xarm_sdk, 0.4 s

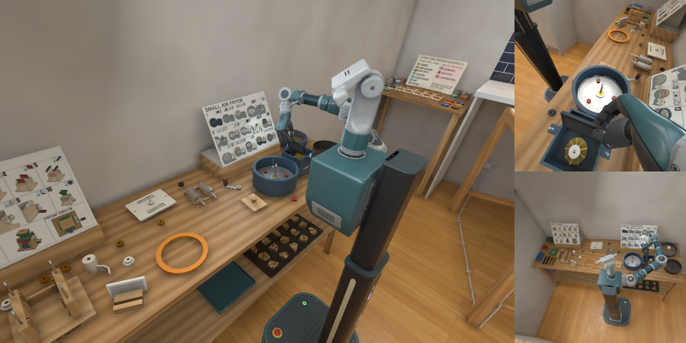R 502 -316 191, -39 -28 -88, -3 96 -29, 2, tips 15 38 125, 22 56 126, 5 56 125, -10 43 56, -22 42 51. Base. Camera -231 698 815, 57 -61 -55, -70 -71 5
arm.set_servo_cartesian([502.3, -316.3, 191.3, -161.7, -22.2, 174.9])
arm.set_gripper_position(19)
arm.move_thumb(14.6, 38.4, 124.6)
arm.move_index(21.9, 55.7, 126.0)
arm.move_middle(5.2, 55.6, 125.0)
arm.move_ring(-10.1, 43.1, 55.5)
arm.move_little(-21.8, 41.8, 50.7)
base.move(0.0, 0.0, 0.0)

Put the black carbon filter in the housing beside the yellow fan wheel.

arm.set_servo_cartesian([502.7, -318.0, 183.2, -161.9, -21.9, 173.9])
arm.set_gripper_position(0)
arm.move_thumb(18.3, 64.4, 113.6)
arm.move_index(20.0, 39.5, 119.0)
arm.move_middle(5.3, 45.2, 119.0)
arm.move_ring(-10.2, 43.4, 55.4)
arm.move_little(-21.4, 41.8, 50.7)
